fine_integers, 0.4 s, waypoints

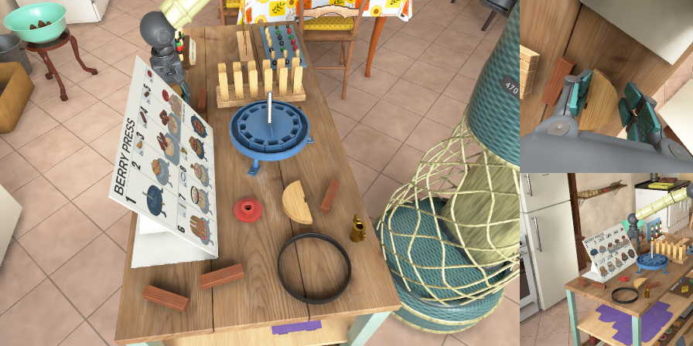R 891 -473 48, 1 -1 -100, 100 1 1, 56. Base. Camera 908 414 726, -19 -61 -77, -95 32 -1
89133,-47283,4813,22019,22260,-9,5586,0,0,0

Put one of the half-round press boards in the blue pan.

88455,-46486,20143,22154,22182,38,4692,15,0,0
